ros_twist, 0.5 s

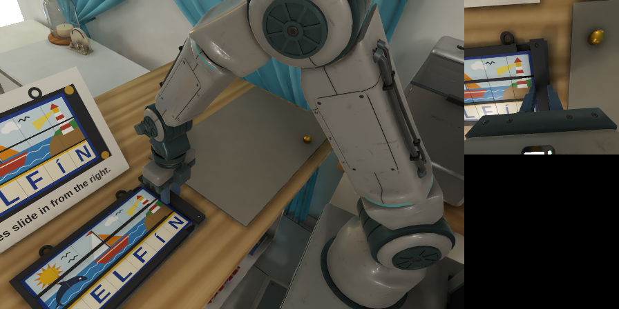R 492 34 38, 4 -1 -100, -12 -99 0, 24. Camera 189 395 626, 29 -66 -70, -87 -48 9

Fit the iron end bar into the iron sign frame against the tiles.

twist: {linear: {x: 0.000, y: 0.002, z: -0.018}, angular: {x: 0.00, y: 0.00, z: 0.00}}
gripper: {position: 0.015}
